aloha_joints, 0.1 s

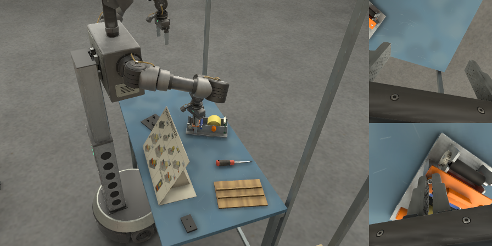R joints 78 31 -110 113 -70 -20 158, 413 -210 939, 0 0 -100, -23 97 0, 7. L joints 136 24 -96 130 -71 40 -160, 361 140 1333, 0 0 -100, 0 100 0, 110. Torso joints 900. Base. Camera -248 -1452 2124, 33 69 -64, 91 -42 0
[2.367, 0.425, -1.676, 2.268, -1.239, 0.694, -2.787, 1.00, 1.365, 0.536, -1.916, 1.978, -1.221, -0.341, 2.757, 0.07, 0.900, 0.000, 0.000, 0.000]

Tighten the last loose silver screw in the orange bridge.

[2.367, 0.425, -1.676, 2.268, -1.239, 0.694, -2.786, 1.00, 1.367, 0.536, -1.915, 1.980, -1.222, -0.340, 2.759, 0.21, 0.900, 0.000, 0.000, 0.000]
